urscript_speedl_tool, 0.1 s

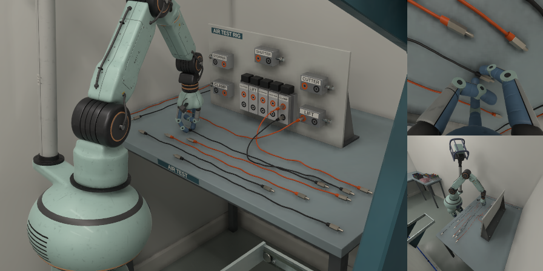R -74 763 1678, -2 100 3, -70 -4 71, 26, tips 0 28 102, 15 9 147, -15 9 146. Base. Camera 778, -2 43 90, 100 4 0

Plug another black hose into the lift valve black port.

speedl(in_tool([0.000, 0.000, 0.000, 0.00, 0.00, 0.00]), a=5)
rq_move(225)
set_thumb([0.000, 0.000, 0.000])
set_index([-0.065, -0.046, -0.003])
set_middle([0.050, -0.040, -0.060])
set_base([0.000, 0.000, 0.00])
